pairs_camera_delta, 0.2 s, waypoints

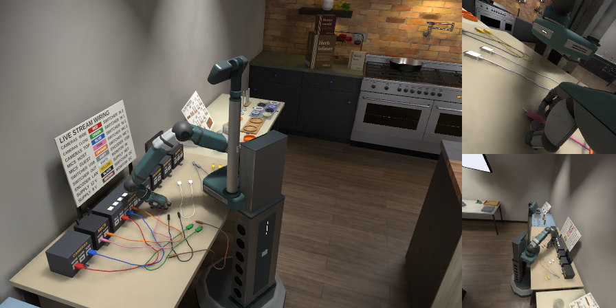R -366 284 1945, -3 70 72, 100 4 0, 14, tips 18 26 107, 18 67 108, 6 44 74. Base. Camera 2043, 3 -88 -48

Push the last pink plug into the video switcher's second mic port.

position x=+0 y=+6 z=+6 rotation rx=-0.1 ry=+0.2 rz=+0.0 grip=+1 thumb thumb_x=+0 thumb_y=+0 thumb_z=+0 index index_x=+0 index_y=+0 index_z=+0 middle middle_x=+0 middle_y=-1 middle_z=-1
